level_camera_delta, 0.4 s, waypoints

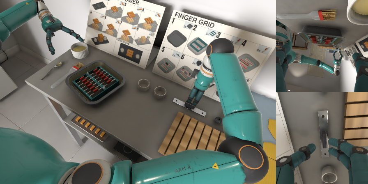R 251 526 401, -1 100 1, -53 0 -85, 26, tips 0 -22 145, 12 21 147, -12 21 147. L -318 471 655, 62 49 -61, 68 6 73, 126, tips 0 75 146, 12 -73 146, -12 -73 146. Camera 594, 3 78 63, 100 -4 0

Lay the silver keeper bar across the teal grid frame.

R503500500500499499499t500501500i500500500m500500500 L500500500t500500500i500500500m500500500
